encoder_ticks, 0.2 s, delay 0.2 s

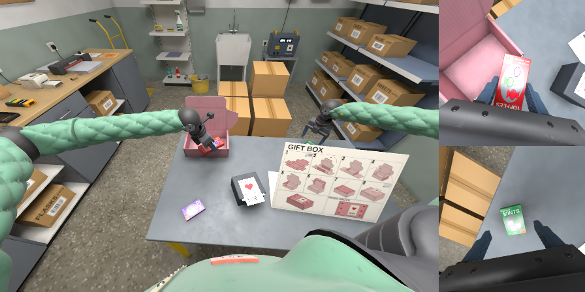R joints 85 86 -106 102 -95 69 -97, 613 -684 58, 0 0 -100, -91 -41 0, 90. L joints 78 31 -92 119 68 -64 22, 629 -97 143, 15 -39 -91, -94 -35 0, 54. Torso joints 716. Base. Head -13 47. Camera 139 -24 674, 66 -15 -74, -23 -97 0
3017,3022,844,3203,966,2839,940,90,2936,2397,1000,3403,2820,1316,2296,54,716,0,0,2048,1896,2583

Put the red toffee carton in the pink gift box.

3017,3022,844,3203,966,2838,940,90,2926,2369,1014,3380,2738,1262,2502,52,716,0,0,2048,1896,2583
